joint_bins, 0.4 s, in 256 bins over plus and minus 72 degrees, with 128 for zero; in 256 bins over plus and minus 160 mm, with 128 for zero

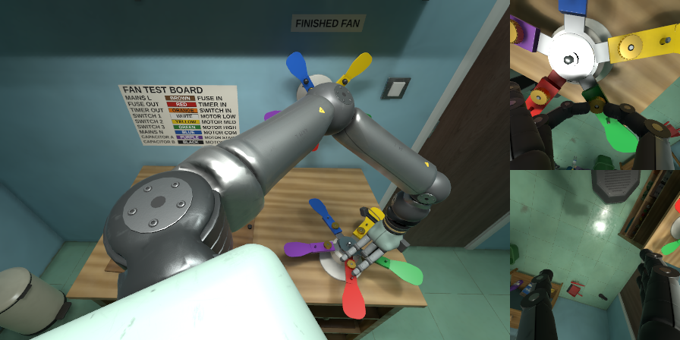R joints -37 143 47 102 -76 38 54, 522 -271 453, 0 0 -100, 0 100 0, 126, tips 0 -75 145, 23 74 147, 0 74 147, -23 74 147. L joints 95 28 -125 82 -59 11 -35, 567 217 120, -6 0 -100, 100 -1 -6, 17, tips 0 20 129, 23 -103 129, 0 -14 129, -23 -101 131. Torso joints 870. Base. Head 64 42. Camera 94 74 783, 32 66 -67, 90 -44 0

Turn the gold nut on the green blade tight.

128 128 128 128 128 128 128 255 128 128 128 128 128 128 128 128 128 128 128 128 130 125 125 130 128 124 46 4 128 128 128 128 128 128 128 128 128 128 128 128 129 128 128 128 128 128
